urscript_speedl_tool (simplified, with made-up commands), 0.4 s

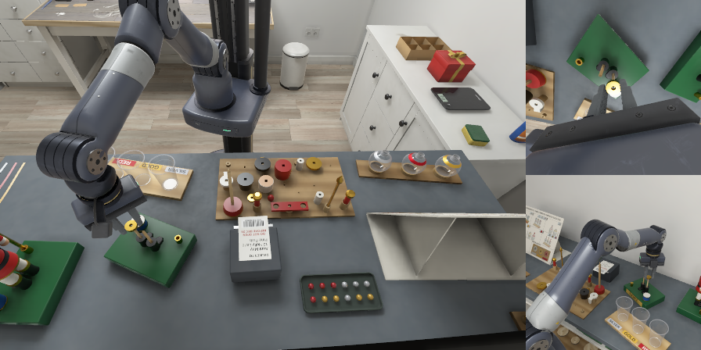R -278 524 255, -1 100 0, -78 -1 -63, 25. Base. Camera 667, 3 79 61, 100 -3 0

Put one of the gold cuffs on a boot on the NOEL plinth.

speedl(in_tool([0.001, -0.002, 0.100, 0.00, 0.00, 0.00]), a=5)
rq_move(254)
set_base([0.000, 0.000, 0.000])
